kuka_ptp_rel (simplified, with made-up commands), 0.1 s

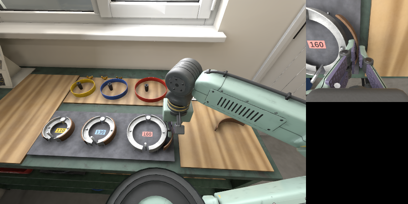R joints 88 103 -69 143 114 -92 58, 490 -60 53, 0 0 -100, 0 -100 0, 6. Torso joints 564. Base. Camera 235 3 492, 67 3 -74, 4 -100 0

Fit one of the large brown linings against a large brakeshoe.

PTP_REL {A1 -0.01, A2 -0.10, A3 -0.28, A4 0.15, A5 -0.28, A6 0.12, A7 0.08}
GRIP(0.0)
